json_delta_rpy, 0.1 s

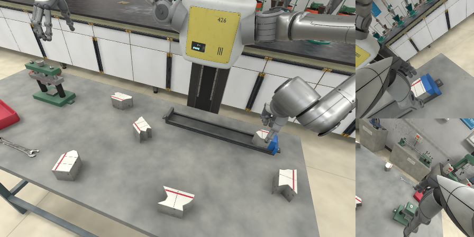R 472 -482 284, 0 0 -100, 100 0 0, 104, tips 9 -10 133, 25 112 135, 7 113 135, -11 113 131. L 441 320 81, 1 2 -100, 100 2 1, 72, tips 12 -8 134, 25 -96 135, 7 -96 135, -11 -44 70. Base. Camera 1003 157 520, -72 -22 -65, -35 93 7

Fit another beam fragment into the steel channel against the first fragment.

{"right": {"position": {"x": -0.4, "y": -0.1, "z": 0.1}}, "left": {"position": {"x": 9.8, "y": 3.8, "z": 8.0}, "rotation": {"roll": -0.2, "pitch": 0.5, "yaw": -6.1}, "grip": 0.67, "ring": {"ring_x": 0.0, "ring_y": 1.0, "ring_z": 1.4}}}
